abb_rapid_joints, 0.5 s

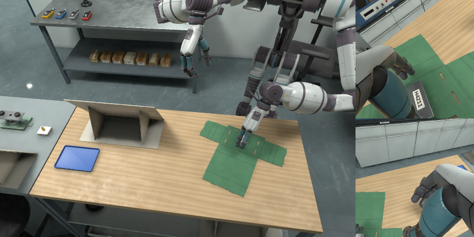R joints 80 55 -46 115 -111 95 -101, 657 -229 410, -7 39 -92, 91 -35 -21, 54, tips 22 20 154, 30 94 155, 6 94 154. L joints 49 31 -58 114 17 -81 65, 622 4 49, 2 -12 -99, -100 1 -3, 109, tips 21 6 153, 29 -123 155, 6 -123 154. Torso joints 546. Base. Camera 1416 73 1042, -57 -32 -76, -46 89 -3
T_ROB_R: MoveAbsJ [80.4,55.3,-46.1,115.3,-111.2,95.1,-101.3], vmax, fine, tool0;
T_ROB_R: g_MoveTo 53.8;
T_ROB_R: Set_thumb [21.6,20.2,153.5];
T_ROB_R: Set_index [29.7,94.5,154.9];
T_ROB_R: Set_middle [5.9,94.5,154.5];
T_ROB_L: MoveAbsJ [48.8,31.3,-58.4,114.4,16.9,-81.0,64.8], vmax, fine, tool0;
T_ROB_L: g_MoveTo 109.2;
T_ROB_L: Set_thumb [21.1,6.4,153.4];
T_ROB_L: Set_index [29.5,-123.2,155.1];
T_ROB_L: Set_middle [5.8,-123.2,154.0];
Set_torso [545.8];
Set_base [0.0,0.0,0.0];

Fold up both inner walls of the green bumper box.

T_ROB_R: MoveAbsJ [80.4,55.3,-46.1,115.3,-111.3,95.0,-101.3], vmax, fine, tool0;
T_ROB_R: g_MoveTo 49.9;
T_ROB_R: Set_thumb [21.6,22.5,153.5];
T_ROB_R: Set_index [29.7,92.7,153.9];
T_ROB_R: Set_middle [6.0,93.5,154.3];
T_ROB_L: MoveAbsJ [48.9,31.2,-58.4,114.4,17.0,-81.1,64.8], vmax, fine, tool0;
T_ROB_L: g_MoveTo 108.8;
T_ROB_L: Set_thumb [21.1,6.8,153.2];
T_ROB_L: Set_index [29.5,-122.8,155.4];
T_ROB_L: Set_middle [5.8,-122.9,154.8];
